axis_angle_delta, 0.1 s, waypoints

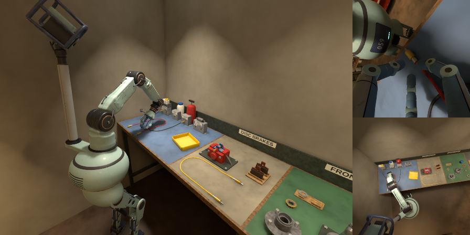R 363 14 903, -74 17 -65, 64 -15 -76, 25, tips 0 -21 147, 18 10 146, -18 10 147. Base. Camera -609 -787 1534, 82 41 -41, 45 -89 0

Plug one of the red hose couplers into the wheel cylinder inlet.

position: -0.6 0.1 -0.5; rotation: 0.07 -0.73 -0.68 0.3; gripper: 2.6; thumb: 0.0 0.0 0.0; index: -0.2 0.0 0.0; middle: 0.1 0.0 -0.1
base: 0.0 0.0 0.0
